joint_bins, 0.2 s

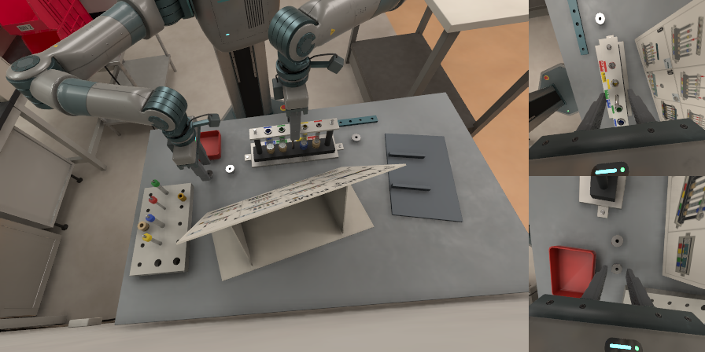R joints 99 50 -96 108 -85 88 -18, 579 -279 43, 0 0 -100, 97 -25 0, 44. L joints 105 14 -93 90 105 -91 -29, 598 -3 130, 0 1 -100, 97 -25 -1, 52. Torso joints 574. Camera 992 -161 659, -47 6 -88, 32 94 -10

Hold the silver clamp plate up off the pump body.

128 128 128 128 128 128 128 88 128 128 128 128 128 128 128 103 128
